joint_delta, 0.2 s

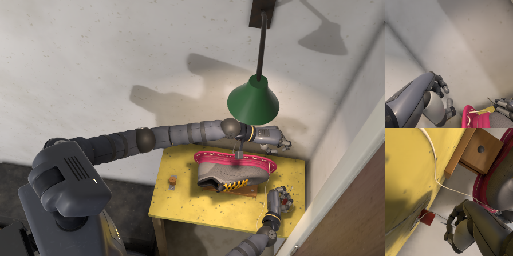R joints 39 4 -21 36 -54 28 -16, 775 -98 76, 98 -3 -18, 4 100 6, 0, tips 16 39 106, 19 50 108, 6 44 69, -10 41 61, -21 40 55. L joints 55 10 -40 61 48 -32 -7, 773 11 240, 44 -34 -83, -71 43 -55, 5, tips 17 -33 106, 18 -62 108, 6 -43 74, -10 -40 66, -22 -39 59. Torso joints 769. Base. Camera 119 -448 1487, 28 47 -83, 87 -50 1

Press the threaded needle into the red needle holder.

R506491518469510518468500t502504498i500495497m500500500r500500500l500500500 L500500500500500500500501t500500500i500501500m500500500l500500500 B500500500
